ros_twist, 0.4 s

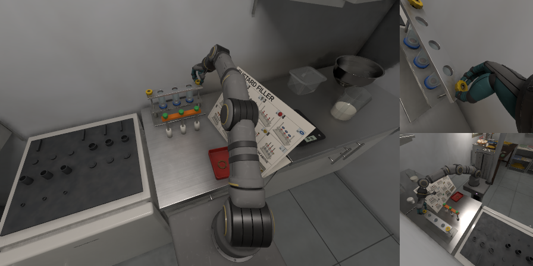R 706 -103 184, 11 -2 -99, 93 36 10, 24, tips 13 20 104, 20 57 105, 5 58 105. Base. Head -19 52. Camera 11 133 690, 59 -21 -78, -33 -94 0

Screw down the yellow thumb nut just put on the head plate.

twist: {linear: {x: -0.001, y: -0.001, z: -0.001}, angular: {x: 0.05, y: 0.01, z: -0.52}}
gripper: {position: 0.009}
thumb: {thumb_x: 0.000, thumb_y: 0.003, thumb_z: 0.000}
index: {index_x: 0.000, index_y: -0.003, index_z: 0.000}
middle: {middle_x: 0.000, middle_y: -0.005, middle_z: 0.000}
cmd_vel: {linear: {x: 0.000, y: 0.000}, angular: {z: 0.000}}
head: {pan: 0.00, tilt: 0.00}
